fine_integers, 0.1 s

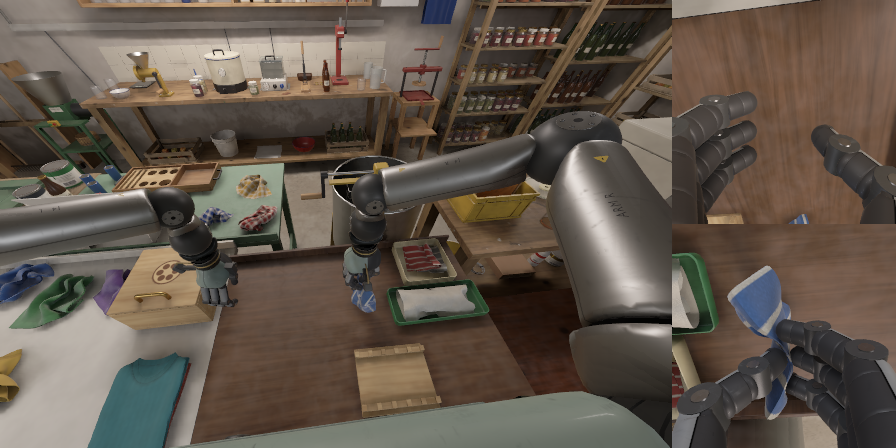R 451 -111 203, 0 -1 -100, -1 100 -1, 1, tips 0 -7 143, 23 4 144, 0 11 147, -23 4 145. L 466 258 186, 0 0 -100, 98 -18 0, 40, tips 0 30 145, 23 -28 147, 0 -28 147, -23 -28 147. Base. Camera 135 -8 776, 68 -8 -73, -11 -99 0
45119,-11113,20325,-137,31390,-112,65,0,-687,14304,2303,404,14431,0,1148,14714,-2303,425,14456,46635,25772,18599,-24096,-20141,88,4003,0,2973,14513,2303,-2799,14670,0,-2800,14669,-2303,-2775,14675,0,0,0

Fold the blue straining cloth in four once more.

45137,-10964,19774,-141,31429,-546,48,0,68,13970,2303,211,14352,0,223,14393,-2303,313,14432,46641,25791,18591,-24097,-20143,91,4011,0,2988,14508,2303,-2762,14663,0,-2811,14663,-2303,-2787,14668,21,-8,-2
